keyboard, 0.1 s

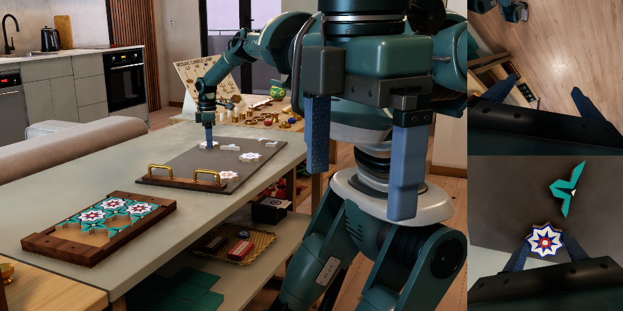R -102 452 1664, 0 100 0, 9 0 -100, 67. L 100 140 382, 0 100 0, 36 0 -93, 110. Base. Camera 479, -1 29 96, 100 3 0

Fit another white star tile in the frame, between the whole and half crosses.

R> r4 x7
